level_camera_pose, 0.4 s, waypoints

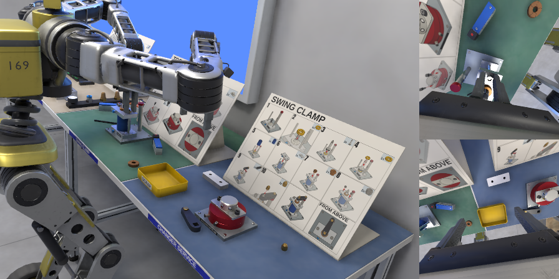R 4 371 1001, 0 100 0, 59 0 -81, 108. L -219 450 1229, 0 100 0, -75 0 -66, 18. Base. Camera 567, 5 40 92, 99 -12 0
R501593500500600500559500419108 L445613557500600500425500434018 B500500500

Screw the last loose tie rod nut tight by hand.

L445610557500600500437500423018
